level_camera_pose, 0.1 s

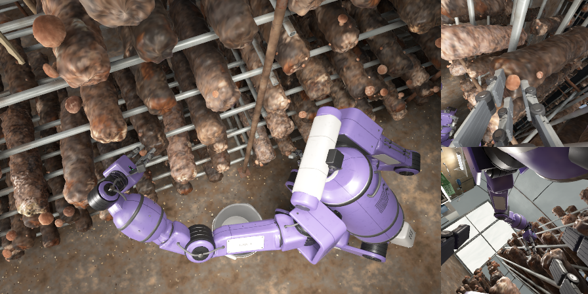R 326 1274 326, -66 -55 -50, -12 -59 80, 128. L -261 1069 350, 25 64 73, -64 -45 62, 20. Camera 2047, 1 94 33, 100 -1 0
R581818331434445450488441580128 L435767337525564573436455562020

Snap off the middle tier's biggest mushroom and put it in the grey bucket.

R581818332 L434767338532569565442460571010
